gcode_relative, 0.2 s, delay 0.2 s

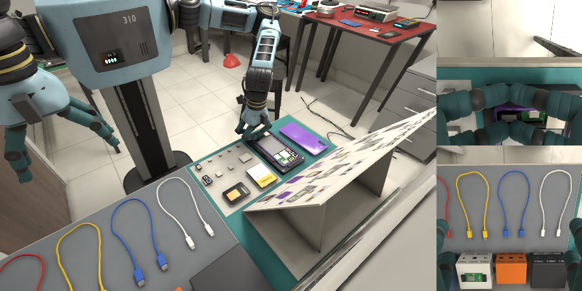R 464 -198 1046, 0 0 -100, 0 100 0, 112, tips 19 -66 131, 19 66 131, -19 66 131, -19 -66 131. L 411 271 776, 0 0 -100, 1 100 0, 0, tips 19 6 109, 19 -7 109, -19 -7 108, -19 7 108. Base. Camera 809 -123 1297, -59 37 -71, 56 83 -3

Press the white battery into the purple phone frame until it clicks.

G4 P0
